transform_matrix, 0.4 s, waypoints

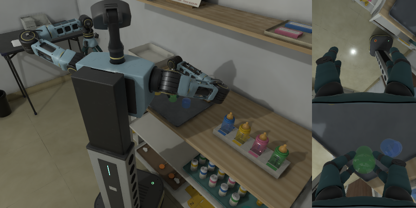R 374 -175 106, 0 0 -100, 37 -93 0, 34, tips 19 -25 130, 19 26 130, -19 26 130, -19 -26 130. L 329 342 289, 0 0 -100, 0 -100 0, 112, tips 19 66 131, 19 -66 131, -19 -66 131, -19 66 131. Base. Camera -681 -446 893, 73 27 -62, 34 -94 0
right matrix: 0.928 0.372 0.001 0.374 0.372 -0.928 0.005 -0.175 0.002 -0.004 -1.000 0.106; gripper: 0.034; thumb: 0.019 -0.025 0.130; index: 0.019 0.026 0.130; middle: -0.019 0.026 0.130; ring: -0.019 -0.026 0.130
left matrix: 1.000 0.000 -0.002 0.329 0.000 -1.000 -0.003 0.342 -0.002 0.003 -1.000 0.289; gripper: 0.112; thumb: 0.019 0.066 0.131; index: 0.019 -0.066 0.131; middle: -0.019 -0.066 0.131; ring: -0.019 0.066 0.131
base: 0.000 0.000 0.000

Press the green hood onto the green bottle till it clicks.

right matrix: 0.928 0.372 -0.003 0.376 0.372 -0.928 0.000 -0.340 -0.003 -0.001 -1.000 0.137; gripper: 0.019; thumb: 0.019 -0.002 0.121; index: 0.019 -0.011 0.113; middle: -0.019 -0.011 0.112; ring: -0.019 0.011 0.113
left matrix: 1.000 0.000 -0.002 0.329 0.000 -1.000 -0.001 0.342 -0.002 0.001 -1.000 0.289
